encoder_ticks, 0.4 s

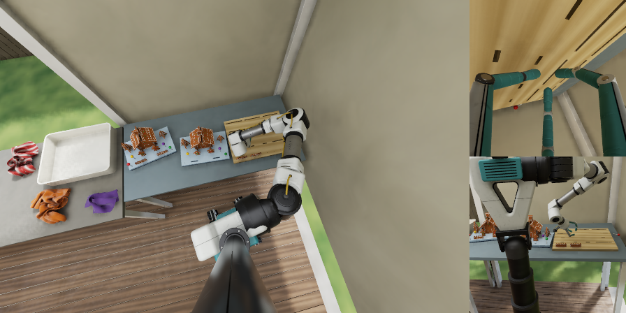R joints 81 45 -123 104 -152 81 -78, 535 -369 56, 50 -53 -68, 77 -8 63, 28, tips 0 -20 199, 18 10 199, -18 11 199. Torso joints 525. Base. Camera 27 -32 1186, 33 -14 -93, -40 -92 0
2966,2554,646,3229,323,2969,1155,28,0,-20,199,18,10,199,-18,11,199,525,0,0,2048

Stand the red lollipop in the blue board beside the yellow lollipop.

2980,2675,670,3251,304,2902,1235,28,0,-20,199,18,10,199,-18,11,199,525,0,0,2048
